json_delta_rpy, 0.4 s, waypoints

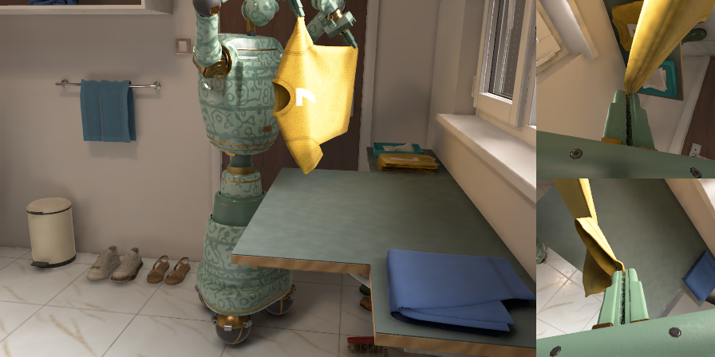R 427 -171 1400, 41 13 -90, 91 -4 41, 2. L 446 166 1300, 39 47 -79, -91 5 -42, 2. Base. Camera 1458 -1606 1289, -61 75 -26, 78 63 1

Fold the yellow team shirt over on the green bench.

{"right": {"position": {"x": 2.9, "y": -1.2, "z": 0.4}, "rotation": {"roll": -0.4, "pitch": -0.5, "yaw": 2.7}, "grip": 0.00}, "left": {"position": {"x": -16.7, "y": 0.7, "z": -0.4}, "rotation": {"roll": -1.2, "pitch": 0.0, "yaw": 2.6}, "grip": 0.00}}
